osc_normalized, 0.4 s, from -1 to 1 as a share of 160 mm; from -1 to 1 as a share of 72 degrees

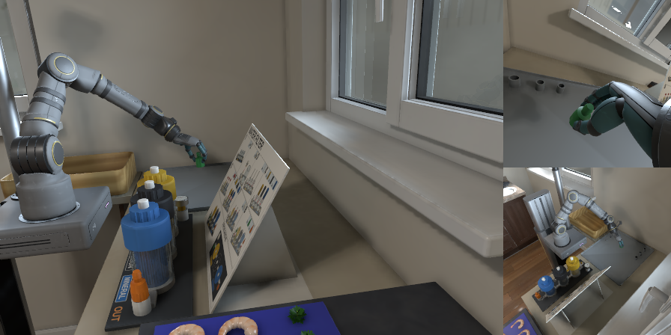R 467 298 94, 27 24 -93, 83 -55 10, 24, tips 12 20 105, 18 57 106, 4 56 106. Base. Camera 484 -1009 449, 12 95 -29, 99 -14 -5

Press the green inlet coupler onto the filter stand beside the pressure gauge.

[-0.233, -0.612, 0.019, 0.002, 0.003, -0.397, 0.80, 0.013, 0.044, -0.010, -0.003, -0.023, -0.004, 0.001, -0.033, -0.019, 0.000, 0.000, 0.000]
